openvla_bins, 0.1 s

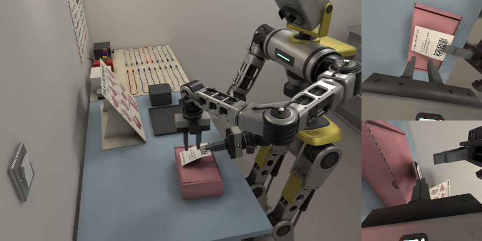R 102 102 1117, -98 21 -2, -17 -83 -53, 0. L 40 88 1054, 2 85 52, 99 -8 10, 30. Base. Camera 789, -3 -85 -52

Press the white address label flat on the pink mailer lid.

130 132 130 129 132 121 0 128 132 137 128 128 128 70 128 128 128
